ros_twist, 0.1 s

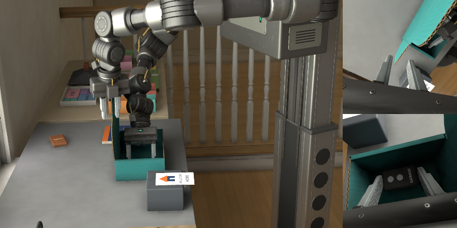R 470 -96 41, 27 66 -71, 93 -38 0, 69. L 577 -57 249, -1 -14 -99, -100 8 0, 30. Base. Camera 1052 1465 863, -38 -85 -36, -91 42 -3

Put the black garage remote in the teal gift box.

right_twist: {linear: {x: 0.001, y: 0.002, z: -0.053}, angular: {x: 0.00, y: 0.00, z: 0.00}}
right_gripper: {position: 0.059}
left_twist: {linear: {x: 0.000, y: 0.000, z: 0.000}, angular: {x: 0.00, y: 0.00, z: 0.00}}
left_gripper: {position: 0.030}
cmd_vel: {linear: {x: 0.000, y: 0.000}, angular: {z: 0.00}}
